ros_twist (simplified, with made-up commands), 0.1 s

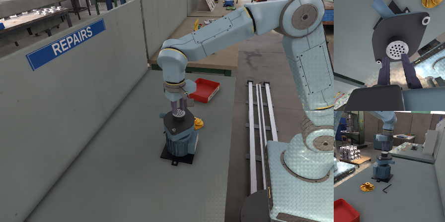R 546 86 219, 0 1 -100, -59 -81 0, 23. Camera 388 629 648, 26 -75 -61, -96 -29 -6

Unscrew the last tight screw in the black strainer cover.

twist: {linear: {x: 0.011, y: 0.046, z: 0.000}, angular: {x: 0.02, y: 0.03, z: -1.83}}
gripper: {position: 0.023}
